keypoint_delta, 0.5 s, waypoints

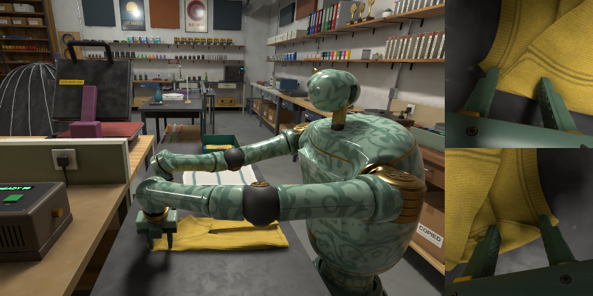R -188 532 760, 2 98 -20, -100 0 -9, 45. L -178 532 645, -1 98 22, 100 0 7, 45. Base. Camera 1349, 1 32 95, 100 -2 0

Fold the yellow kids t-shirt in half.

R503504500489500498512500500 L503504500489499499513500500 B500500500
